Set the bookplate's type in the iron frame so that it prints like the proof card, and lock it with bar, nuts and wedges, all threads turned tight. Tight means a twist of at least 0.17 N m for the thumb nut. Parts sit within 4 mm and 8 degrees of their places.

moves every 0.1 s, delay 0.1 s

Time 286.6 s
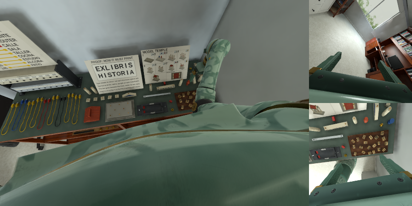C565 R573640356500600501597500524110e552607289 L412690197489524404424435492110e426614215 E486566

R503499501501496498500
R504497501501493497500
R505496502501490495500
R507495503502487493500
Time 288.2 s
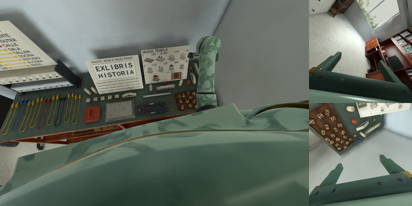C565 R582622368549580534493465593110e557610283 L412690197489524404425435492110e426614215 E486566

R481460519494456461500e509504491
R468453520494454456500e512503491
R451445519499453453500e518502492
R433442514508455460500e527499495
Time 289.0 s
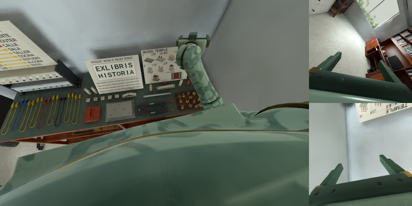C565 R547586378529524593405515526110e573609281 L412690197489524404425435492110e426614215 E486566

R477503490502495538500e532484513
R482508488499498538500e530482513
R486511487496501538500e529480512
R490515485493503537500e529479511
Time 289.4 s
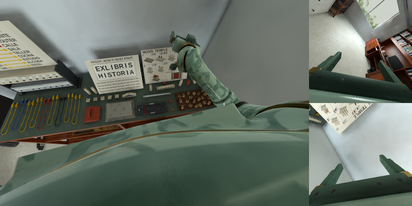C565 R535586374508527596408465517110e586603286 L412690197489524404425435492110e426614214 E486566

R493518484491504535500e530477511
R496521482489504532500e531474510
R498523482489502527500e534468509
R498525485493494515500e537462507
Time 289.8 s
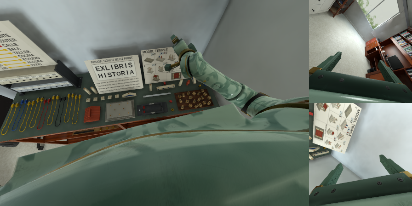C565 R532594367496538592436428527110e598594290 L412690197489524404425435492110e426614214 E486566

R494523492501481498500e535461505
R488518497509470483500e527467502
R483515497513465475500e520473501
R481516492516462472500e516477500
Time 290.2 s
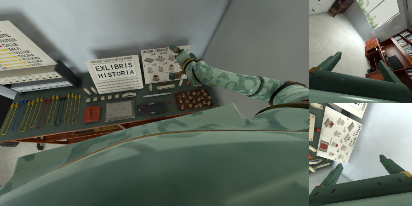C565 R529603363475539589433427514110e611579292 L412690197489524404425435492110e426614214 E486566

R483519486517461471500
R487523479517460472500
R492525473516460474500
R497526468516460476500
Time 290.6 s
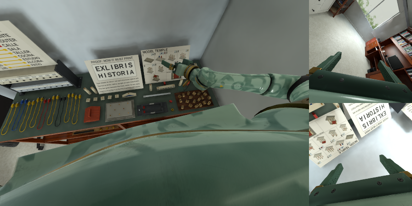C565 R522611358445536575417462459110e617571291 L412690197489524404425435492110e426614214 E486566

R501525466517460479500
R504521466517460481500
R506515467519459482500
R507508471521458484500
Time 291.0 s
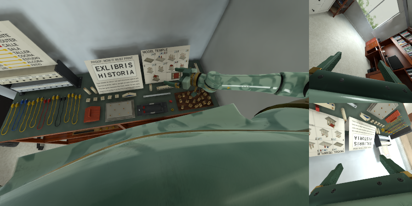C565 R522621345423543547447499415110e621564290 L412690197489524404425435492110e426614214 E486566

R507502477524458485500
R508495485527457486500e499484510
R511491492528458487500e498481512
R514490499527460487500e496483513
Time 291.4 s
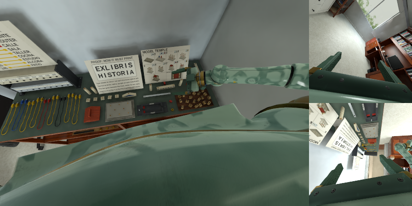C565 R525623335416552515505535407110e623557292 L412690197489524404425435492110e426614214 E486566

R518491504526462486500e496483512
R522492507525464485500e496484511
R527493510523467485500e497483509
R530494513521470484500e497484508
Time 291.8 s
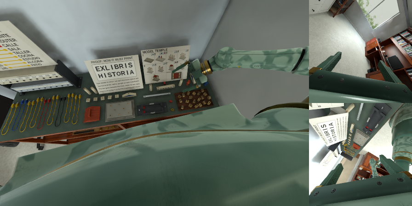C565 R533619335426567493557557442110e621550296 L412690197489524404425435492110e426614215 E486566

R534492516519471483500e498485506
R535491517517474483500e498486505
R537490519515476483500e498487504
R537488519513478483500e498485505
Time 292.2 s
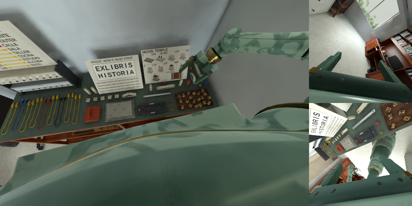C565 R546616341447584488585551485110e621544298 L412690197489524404425435492110e426614214 E486566

R536487519512480484500e498486504
R534486519511482484500e499488502
R533485518509485485500e499490502
R531485517507487486500e498490501
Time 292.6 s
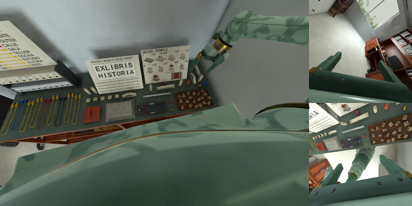C565 R561612348471595491594530517110e621538299 L412690197489524404425435492110e426614214 E486566

R528485515506488487500e499490500
R524486513506490489500e499492501
R520487511505492490500e500493499
R517489509503494492500e499494501
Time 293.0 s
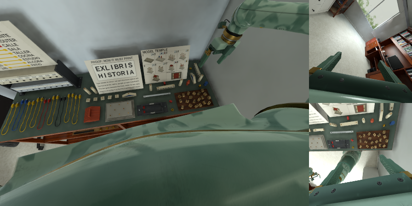C565 R573606353489599497593511534110e621535299 L412690197489524404425435492110e426614215 E486566

R513491507502495494500
R509493505501497495500
R505496503501498497500
hold
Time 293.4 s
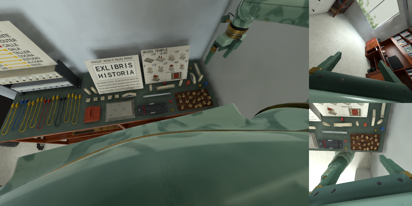C565 R579602356499600500591501540110e620533299 L412690197489524404425435492110e426614215 E486566

hold
R500500499
hold
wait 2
L500501500
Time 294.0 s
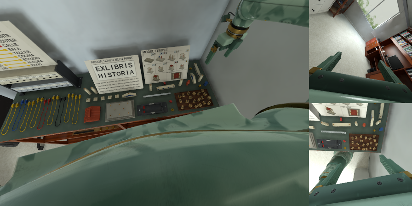C565 R579602357500600500591500541110e620533299 L412690197489524404425435492110e426614215 E486566

R500503500e500505500 L500503500e503504499
R500508500e501512500 L500507500e505509498
R500513500e501519499 L501512499e506514498
R500516500e501522499 L500516500e506518499
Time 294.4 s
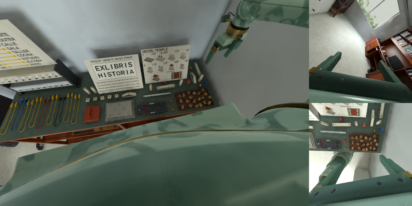C565 R579602357500600500591500541110e621533299 L412690197489524404425435492110e427614215 E486566

R500520499e501525499 L500520500e505521500
R500524499e501527500 L500524500e504523504
R500526500e500528500 L500528499e502523510
R500525500e500527500 L500526500e503522506
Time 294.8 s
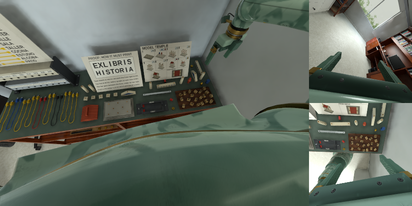C565 R579603356500600500591500541110e621535298 L412691197489524404425435492110e429614215 E486566

R500523500e500525500 L500523500e503522502
R500521500e500524500 L500521500e503522500
R500519500e501524500 L500520499e503522498
R499520500e501524500 L500520500e503522498
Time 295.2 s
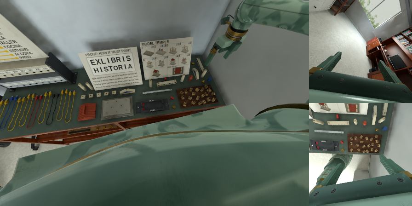C565 R580604356500600500591500541110e621537298 L412692196489524404425435492110e430614217 E486566

R499522500e500524500 L500522499e503522501
R500521500e501524500 L500521500e503522501
R500521499e501523500 L500520500e503522499
R500521499e501523500 L500521500e502522500
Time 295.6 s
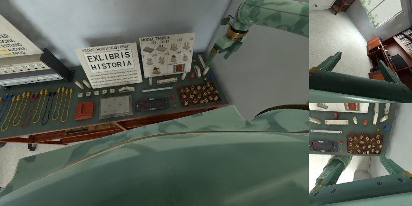C565 R580604355500600500591500541110e622538297 L412692195489524404425435492110e432614216 E486566

R500521500e501523500 L500521500e502522501
R500520500e501523501 L500520500e503521500
R500520500e501523501 L500520499e503521500
R500520500e501523501 L500520499e503521500
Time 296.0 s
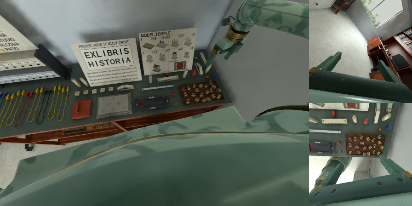C565 R580604354500600500591500541110e622539296 L413692194489524404424435492110e433614214 E486566

R500519500e501522501 L500519500e503521500
R500519500e501522501 L500519500e503521500
R500520500e501522501 L500521500e502521502
R500520499e501522501 L500520500e503521501
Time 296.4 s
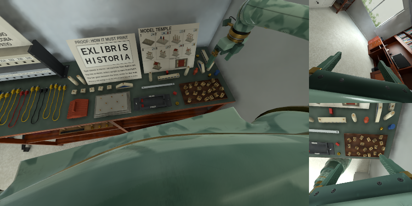C565 R580604352500600500591500541110e623540295 L413691192489524404425435492110e434615213 E486566

R500520499e501522501 L500520500e502521501
R500521500e501523501 L500520499e502521502
R500519500e501522501 L500519500e503521501
R500519500e501522501 L500520500e503521501
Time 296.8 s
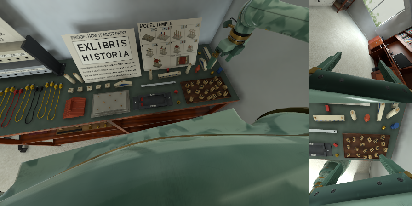C565 R581604350500600500591500541110e624540293 L413692190489524404424435492110e436615212 E486566

R500520500e501522501 L500520500e503521502
R500520499e501522501 L499520500e503521502
R500519500e501522501 L500519500e504521501
R500520500e501522501 L500520500e504521502
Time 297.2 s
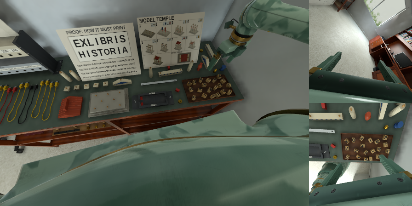C565 R581604348500600500591500541110e625541291 L414691188489524404425435492110e438615210 E486566

R500519500e501522501 L500519500e506521501
R500515499e502522500 L500516500e509521498
R500510499e501518500 L500511500e510517497
R500506499e501512500 L500507500e508510500
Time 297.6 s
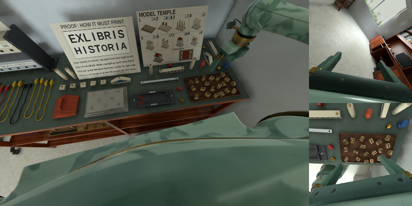C565 R582602345500600500591500541110e626541288 L415690186489524404424435492110e441614207 E486566

Le504503502
hold
hold
hold
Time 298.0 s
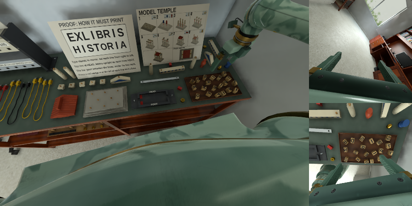C565 R582601345500600500591500541110e627543288 L415689185489524404424435492110e444615207 E486566

hold
R500500500 E496497
E477486
E448468
E422453
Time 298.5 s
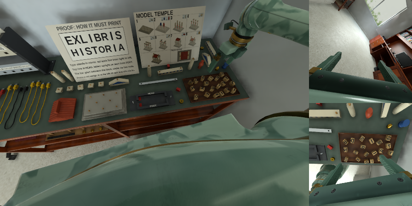C564 R577602348500600500589500545110e624543293 L417690181493524403425435489110e445616204 E483564

E413447
E427456
hold
hold
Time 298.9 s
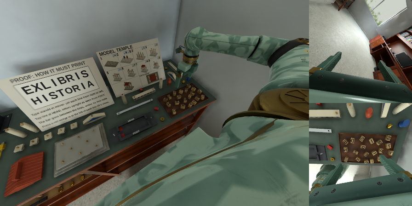C552 R537605365500600500570500571110e599547328 L439693155525524406433435465110e457619186 E465553

hold
hold
hold
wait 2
R505504499500497500500
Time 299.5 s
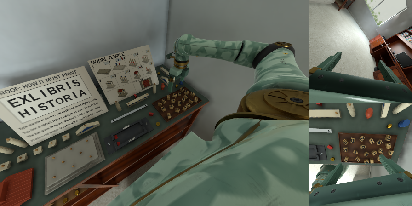C551 R531606366500600500567500574110e594547332 L442694152529524407434435462110e460619184 E462551

R511511498500493500460
R515522497500487500460
R515533497500480500460
R515544497499473500500
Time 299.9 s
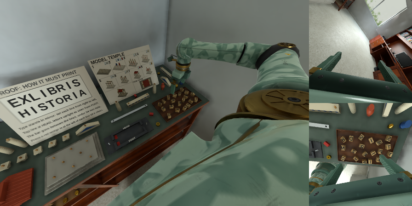C551 R534610365500600500559500581110e597547330 L442694152529524407434435462110e460619184 E462551

R514550498499468500500
R512547498500471501500
R509540498500477501460
R507529498501484500461
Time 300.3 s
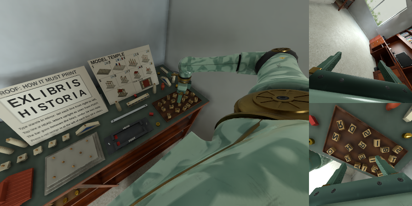C551 R540630365500600499522501598072e597551329 L442694152529524407434435462110e460619184 E462551

R504519499501490500500
R502509499
R501503500500499500500
hold
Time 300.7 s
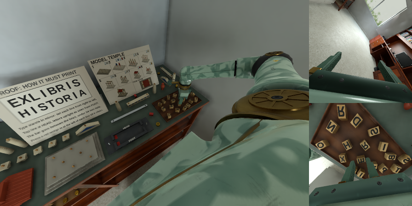C551 R542639364500600500506500600033e597553329 L442694152529524407434435462110e460619184 E462551

hold
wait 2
R500503500
R500507501
R501511500500499500500
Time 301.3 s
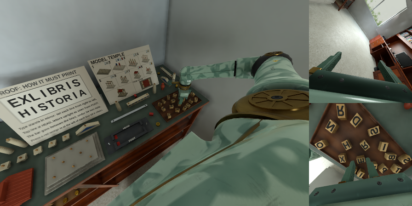C551 R542639365500600500506500600033e597553329 L442694152529524407434435462110e460619184 E462551

R501512499
R500510499
R499508500
R500504500
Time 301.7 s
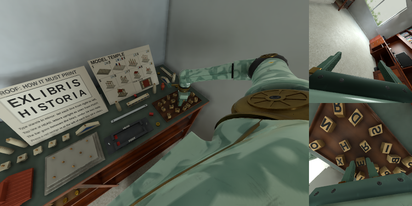C551 R542644365500600500505500600033e595555330 L442694152529524407434435462110e460619184 E462551

hold
hold
R500499500500500500483
hold
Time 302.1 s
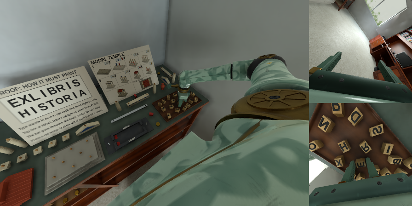C551 R542645365500600500505500600033e595556330 L442694152529524407434435462110e460619184 E462551

hold
hold
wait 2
R500492500
R499484499
